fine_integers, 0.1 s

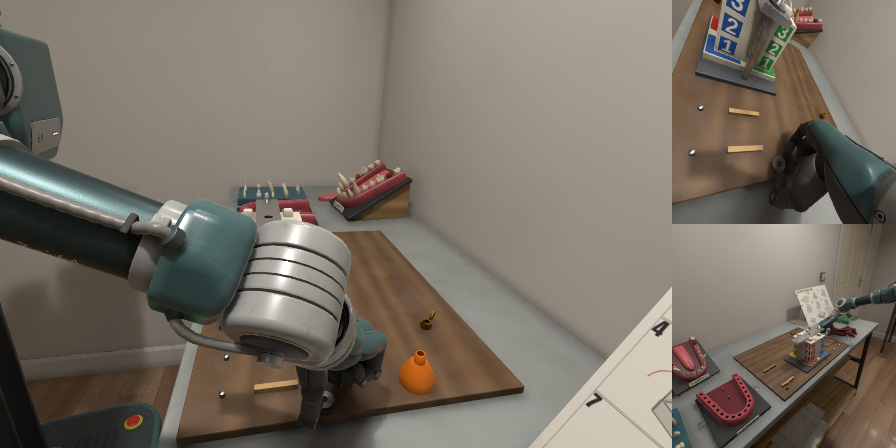R 485 -509 840, 0 0 -100, 69 72 0, 19, tips 17 23 106, 17 70 108, 6 43 74, -10 40 66, -21 39 59. Camera 378 -785 1151, 34 88 -34, 94 -35 5
48492,-50870,83981,11665,29148,47,1878,1661,2305,10618,1682,7027,10769,615,4341,7411,-980,3987,6593,-2104,3869,5925

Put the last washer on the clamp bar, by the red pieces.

48554,-50876,82907,11644,29170,73,1406,1662,2581,10611,1785,6547,10767,617,4378,7360,-985,3990,6594,-2078,3860,5917
